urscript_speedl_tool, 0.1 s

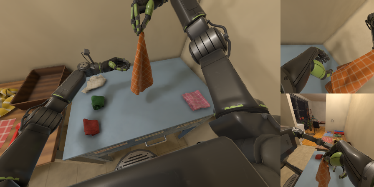R 0 145 411, -12 77 -63, -96 -26 -13, 0, tips 15 47 123, 22 52 126, 3 47 125, -13 47 122, -28 49 109. L -78 349 466, 95 14 -29, -29 0 -96, 33, tips 15 -23 124, 21 -71 125, 4 -71 125, -12 -71 121, -28 -74 109. Base. Head -15 52. Camera 1374, 0 79 61, 100 0 0

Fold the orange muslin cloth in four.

speedl(in_tool([0.000, 0.000, 0.000, 0.00, 0.00, 0.00]), a=5) # right
rq_move(255) # right
set_thumb([0.000, 0.000, 0.000]) # right
set_index([0.000, 0.000, 0.000]) # right
set_middle([0.000, 0.000, 0.000]) # right
set_ring([0.000, 0.000, 0.000]) # right
set_little([0.000, 0.000, 0.000]) # right
speedl(in_tool([0.002, 0.023, 0.009, 0.44, 0.00, -0.07]), a=5) # left
rq_move(167) # left
set_thumb([0.000, 0.000, 0.000]) # left
set_index([0.000, 0.000, 0.000]) # left
set_middle([0.000, 0.000, 0.000]) # left
set_ring([0.000, 0.000, 0.000]) # left
set_little([0.000, 0.000, 0.000]) # left
set_base([0.000, 0.000, 0.00])
set_head([0.00, 0.00])
